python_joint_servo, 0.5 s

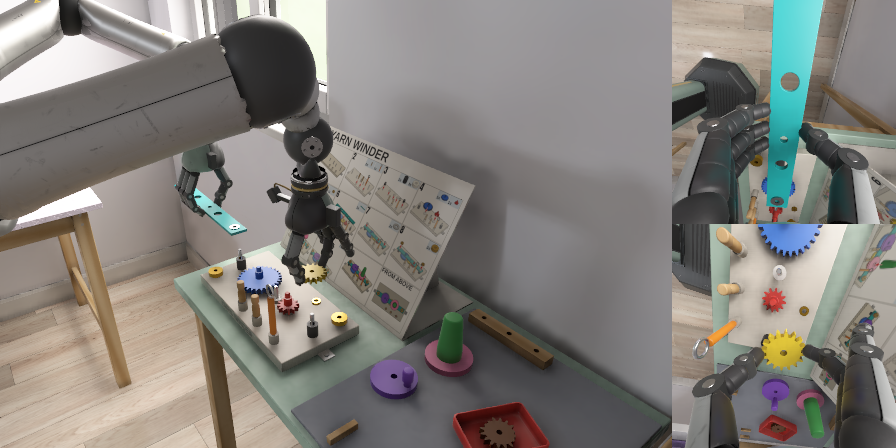R joints 108 18 -116 91 -70 17 138, 562 -92 931, 0 1 -100, 92 40 0, 43, tips 0 -32 145, 23 84 143, 0 29 146, -23 85 143. L joints 114 47 -125 108 -71 13 -26, 495 286 915, -5 0 -100, 99 11 -5, 30, tips 0 25 145, 23 -22 146, 0 -23 146, -23 -23 146. Torso joints 714. Base. Camera 215 -770 1422, 45 76 -47, 86 -51 -1
right.servo_j([1.889, 0.323, -2.016, 1.582, -1.219, 0.297, 2.407])
right.gripper.move(0.043)
right.move_thumb(0.000, -0.032, 0.145)
right.move_index(0.023, 0.084, 0.143)
right.move_middle(0.000, 0.029, 0.146)
right.move_ring(-0.023, 0.085, 0.143)
left.servo_j([1.994, 0.820, -2.176, 1.885, -1.239, 0.225, -0.452])
left.gripper.move(0.030)
left.move_thumb(0.000, 0.025, 0.145)
left.move_index(0.023, -0.022, 0.146)
left.move_middle(0.000, -0.023, 0.146)
left.move_ring(-0.023, -0.023, 0.146)
torso.move(0.714)
base.move(0.000, 0.000, 0.000)

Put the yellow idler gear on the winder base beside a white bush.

right.servo_j([1.794, 0.166, -1.954, 1.574, -1.210, 0.220, 2.584])
right.gripper.move(0.029)
right.move_thumb(0.000, -0.021, 0.142)
right.move_index(0.023, 0.089, 0.139)
right.move_middle(0.000, 0.014, 0.142)
left.servo_j([1.995, 0.819, -2.175, 1.884, -1.239, 0.227, -0.451])
left.gripper.move(0.015)
left.move_thumb(0.000, 0.000, 0.135)
left.move_index(0.023, -0.009, 0.141)
left.move_middle(0.000, -0.009, 0.141)
left.move_ring(-0.023, -0.010, 0.142)
